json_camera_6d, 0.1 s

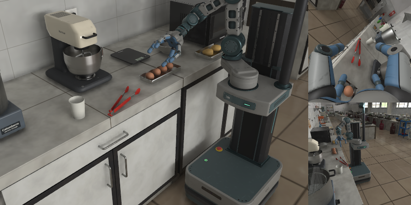R 33 -242 1669, -61 73 -30, -75 -41 53, 122, tips 0 -69 157, 71 0 158, 0 71 158, -71 0 158. Camera 1024, 0 -86 -52
{"arm": {"position": [0.033, -0.242, 1.669], "rotation": [-0.266, -0.544, -0.796, -0.746, -0.407, 0.527], "gripper": 0.122, "thumb": [0.000, -0.069, 0.157], "index": [0.071, 0.000, 0.158], "middle": [0.000, 0.071, 0.158], "ring": [-0.071, 0.000, 0.158]}}

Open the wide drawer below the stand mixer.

{"arm": {"position": [0.011, -0.195, 1.653], "rotation": [-0.419, -0.492, -0.763, -0.703, -0.356, 0.616], "gripper": 0.100, "thumb": [0.000, -0.057, 0.157], "index": [0.059, 0.000, 0.158], "middle": [0.000, 0.059, 0.158], "ring": [-0.059, 0.000, 0.158]}}
